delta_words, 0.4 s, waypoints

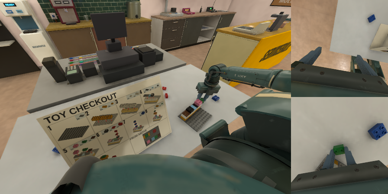R 364 473 458, 0 100 0, 100 0 -2, 30. L -462 255 -69, 0 100 0, 88 0 48, 110. Base. Head -29 45. Camera 503, 0 70 71, 100 0 0

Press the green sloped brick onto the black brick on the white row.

R left 19 up 70 near 18 ccw 12 close 30 L up 1 tipaway 0 B500500500 E501500
